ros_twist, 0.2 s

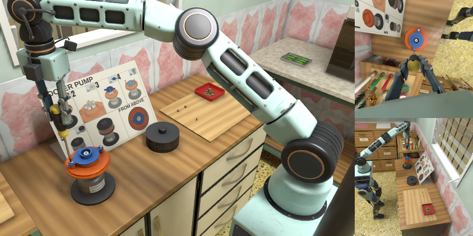R 577 317 1187, 1 -1 -100, -89 -46 -1, 32. Base. Camera -81 547 1637, 56 -59 -59, -71 -70 3

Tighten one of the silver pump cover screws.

twist: {linear: {x: -0.001, y: 0.007, z: 0.002}, angular: {x: -0.02, y: 0.00, z: 2.02}}
gripper: {position: 0.023}
cmd_vel: {linear: {x: 0.000, y: 0.000}, angular: {z: 0.00}}
